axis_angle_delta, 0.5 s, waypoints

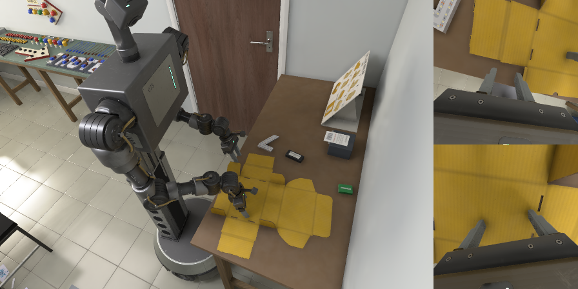R 409 -53 797, 25 9 -97, 34 -94 0, 92. L 311 188 845, 36 -9 -93, -6 -100 8, 40. Base. Camera 618 -680 1944, -29 62 -73, 95 30 -13

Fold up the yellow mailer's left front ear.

right position: 0.0 0.0 -0.6; rotation: -0.65 0.22 -0.73 0.3; gripper: 9.2
left position: 0.0 -7.9 -3.4; rotation: -0.16 0.94 -0.30 3.4; gripper: 4.0
base: 0.0 0.0 0.0
